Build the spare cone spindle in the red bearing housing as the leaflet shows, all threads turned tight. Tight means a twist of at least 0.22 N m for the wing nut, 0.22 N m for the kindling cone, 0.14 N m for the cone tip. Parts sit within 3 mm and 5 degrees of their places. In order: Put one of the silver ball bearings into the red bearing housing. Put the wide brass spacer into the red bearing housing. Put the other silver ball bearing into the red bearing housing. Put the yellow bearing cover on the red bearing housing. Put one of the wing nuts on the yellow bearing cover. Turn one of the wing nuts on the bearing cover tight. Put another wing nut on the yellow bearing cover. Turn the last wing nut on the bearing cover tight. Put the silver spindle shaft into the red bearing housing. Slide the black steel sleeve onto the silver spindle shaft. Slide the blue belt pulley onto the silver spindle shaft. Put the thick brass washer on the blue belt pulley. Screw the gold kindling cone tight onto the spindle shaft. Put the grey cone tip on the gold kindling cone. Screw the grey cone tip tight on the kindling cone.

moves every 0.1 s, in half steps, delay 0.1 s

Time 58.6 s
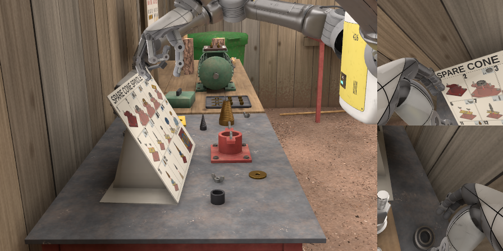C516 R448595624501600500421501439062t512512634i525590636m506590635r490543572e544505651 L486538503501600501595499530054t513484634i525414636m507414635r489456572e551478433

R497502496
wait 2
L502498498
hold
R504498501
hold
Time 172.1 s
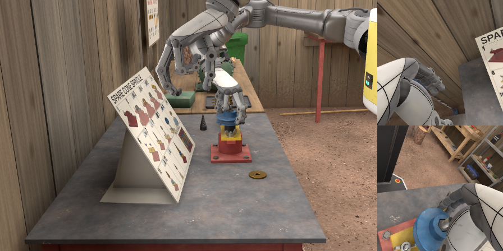C516 R531584566500600500555500416076t511504634i526597635m507596635r488547560e563512654 L501538463500600500595500530054t513484634i525414636m507414635r489456572e588485409

Ri500501500m500501500
Rt500501500
Rt500498500i500502500m500502500
Rt499494500i500506500m500506500r500499503
Rt498490500i499510500m500510500r500499505
Rt499494500i499507500m500507500r500499506
Rt500498500i499502500r500499506
Rr501499505
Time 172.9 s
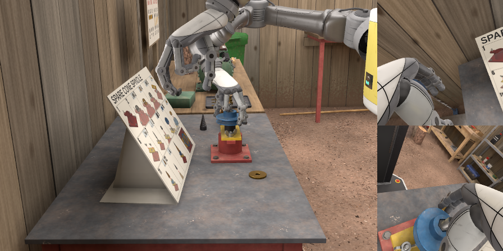C516 R531584566500600500555500416097t509494634i526608635m507607636r488546565e563512654 L501539463500600500595500530054t513484634i525414636m507414635r489456572e588485409

Rt500501500r501498504
hold
R502492500r500499502
R502472500
R502446500
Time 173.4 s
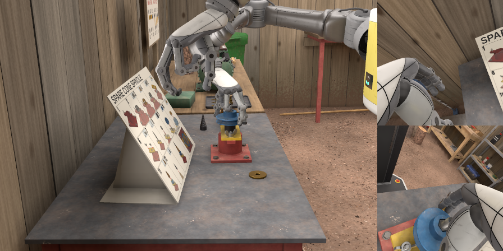C516 R531584566500600500555500416095t510495634i526607636m507607635r489543571e563512654 L501539463500600500595500530054t513484634i525414636m507414635r489456572e588485409

R499428482500506500500e500464490
R495424456500514500500e492458475
R487452423500522500500e476468453
R481488398500528500500e463484435
R477510384500532500500e457490420
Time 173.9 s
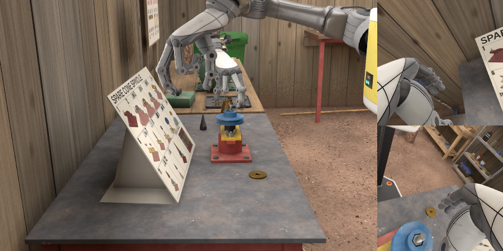C516 R529569555500600500545500411095t510495634i526607636m507607635r489543571e560503646 L501538463500600500595500530054t513484634i525414636m507414635r489456572e588485409

R477514382498534500500e460488417
R483514393498532502500
R485510407498528502500
R488508429498522502500
R492506449498516502500e489490455
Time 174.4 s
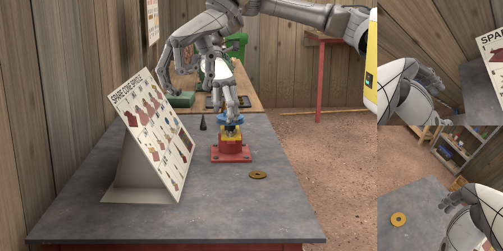C516 R524572528501600501520501402095t510495634i526607636m507607635r489543571e552499627 L501539463500600500595500530054t513484634i525414636m507414635r489456572e588485409

R495504472
hold
hold
hold
hold
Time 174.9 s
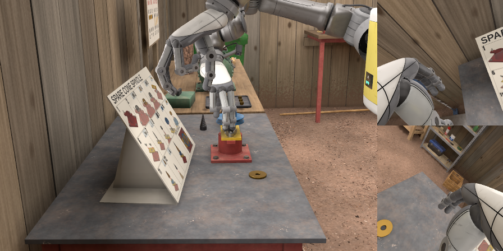C516 R523573523500600500515500401095t510495634i526607636m507607635r489543571e551498623 L501539463500600500595500530054t513484634i525414636m507414635r489456572e588485409

hold
hold
R503498504
hold
hold
hold
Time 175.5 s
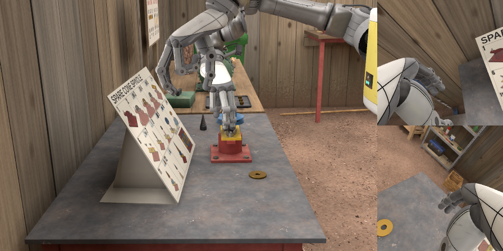C516 R523573523500600500515500401095t510495634i526607636m507607635r489543571e552498624 L501539463500600500595500530054t513484634i525414636m507414635r489456572e588485409

B497500500
B485500498
B469501497
L512492502500500502500 B456501495
B451501495
B456501495
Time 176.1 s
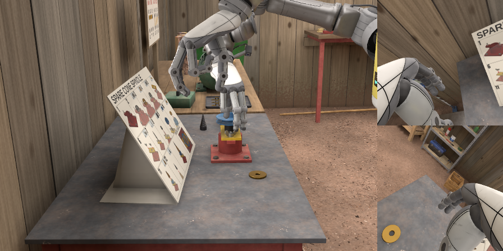C516 R533574523500600500514500401095t510495634i526607636m507607635r489543571e563497624 L511539463501600500596499529054t513484634i525414636m507414635r489456572e598485408

B470501497
hold
hold
hold
hold
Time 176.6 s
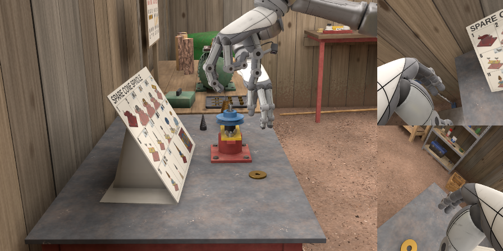C516 R545574524500600500513500401095t510495634i526607636m507607635r489543571e576498624 L522539464501600500596499528054t513484634i525414636m507414635r489456572e609485409

L514488502
hold
hold
hold
hold
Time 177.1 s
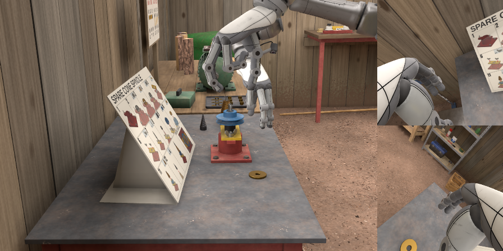C516 R546573524500600500513500401095t510495634i526607636m507607635r489543571e576498624 L524538464500600500596500528054t513484634i525414636m507414635r489456572e609485408

hold
R504528501
R505564503t501504500i500496500m500496500
R505594503t501507500i500493500m500493500e484550490
R503600504498502500500t502509500i500490500m500490500e486548490
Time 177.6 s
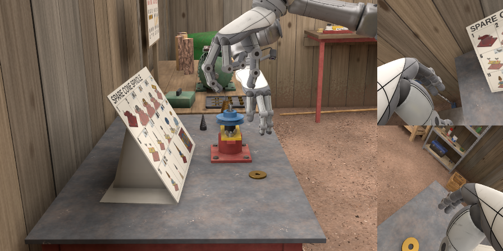C516 R546579524500600500513500401094t510496634i526606636m507606635r489543571e575501623 L523538464500600500596500528054t513484634i525414636m507414635r489456572e609485409

R505584503t502510500i500490500m500489500
R505560503t502510500i500489500m500489500
R504530501t502511500i500489500m500489500
Rt502511500i500490500m500489500
R502498502t500504500i500498500m500497500
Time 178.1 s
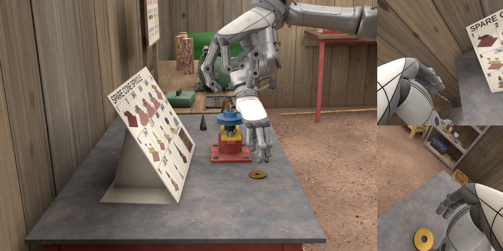C516 R546598524500600500513500401062t512511634i526589636m507590636r489543571e572510621 L523539464500600500596500528054t513484634i525414636m507414635r489456572e609485409

Rt501514498i499493499m499493498r500500497
Rt500499500i500498500m500498500r500500499
Rt500499500i500499500m500499500r500500501
R502508502t499496501i501501500m500501501r500500502
R502522502
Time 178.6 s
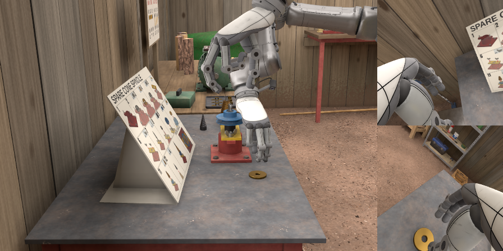C516 R546598524500600500513500401047t513519634i525582635m507582635r489543570e572510622 L523539464500600500596500528054t513484634i525414636m507414635r489456572e609485409

R502540502t500501500
R502550502e491532485
R502548502
R502538502
R503524504
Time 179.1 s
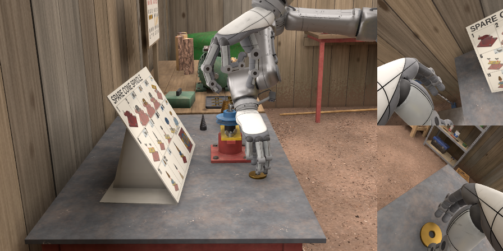C516 R546608524500600500513500401048t513519634i526583635m507583635r489543572e571516620 L523539464500600500596500528054t513484634i525414636m507414635r489456572e609485409

hold
hold
hold
Rt500503500i500497500m500496500 L502498502
Rt501505500i500495500m500495500
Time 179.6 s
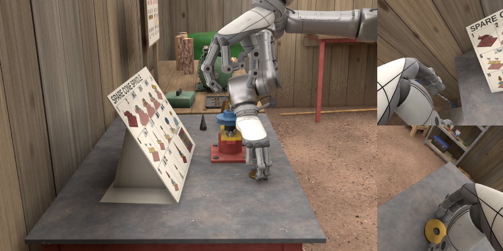C516 R546611524500600500513500401047t513519634i526582635m507582635r489543572e571518619 L523539464500600500596500528054t513484634i525414636m507414635r489456572e609485409

Rm500495500
Rt501504500i500496500m500495500
Rt500504499i499498500m500497499
Rt500507499i499498500m500497499r500500498
Rt501508499i499497500m500496499r500500497
Rt500507499
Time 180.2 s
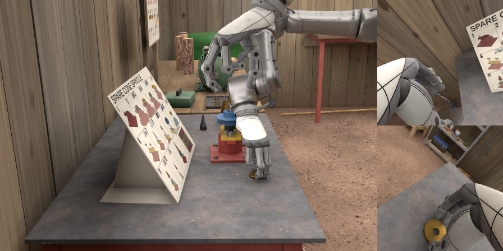C516 R546611524500600500513500401039t514523634i525578635m507577635r489544571e571518619 L523539464500600500596500528054t513484634i525414636m507414635r489456572e609485409

Rt500506499i500496499r500500498
Rt500506499i500496499m500496499
Rt500506499
hold
Rt500504500i500498500m500497499
